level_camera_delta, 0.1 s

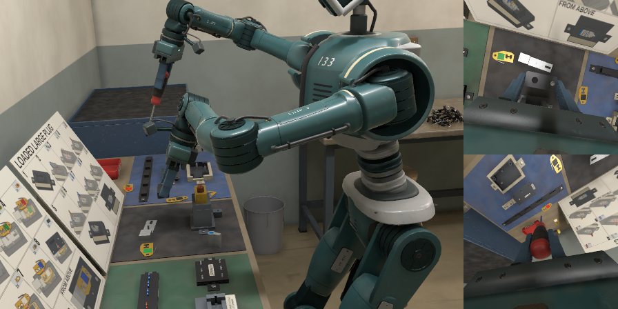R -211 247 1418, -34 94 2, -20 -5 -98, 29. L -180 449 1129, -40 92 -4, -11 0 99, 60. Base. Camera 554, -1 31 95, 100 4 0

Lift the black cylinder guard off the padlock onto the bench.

R500500500500500500471 L449519495500500501490 B500500500
